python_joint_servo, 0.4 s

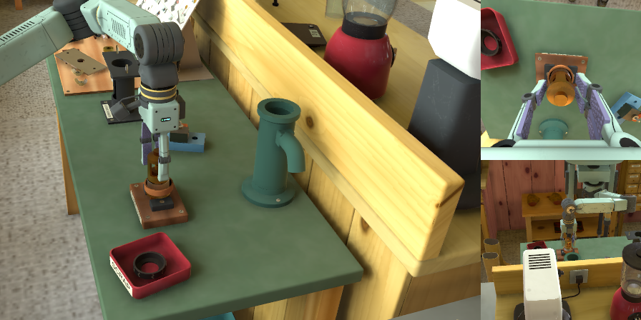R joints -34 109 76 106 67 98 94, 639 -179 105, 0 0 -100, -15 99 0, 51. Torso joints 545. Camera 495 -1085 718, 27 79 -54, 96 -27 8
arm.servo_j([-0.588, 1.910, 1.323, 1.857, 1.173, 1.703, 1.649])
arm.gripper.move(0.051)
torso.move(0.545)

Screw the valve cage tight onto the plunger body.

arm.servo_j([-0.604, 1.956, 1.353, 1.861, 1.138, 1.653, 0.763])
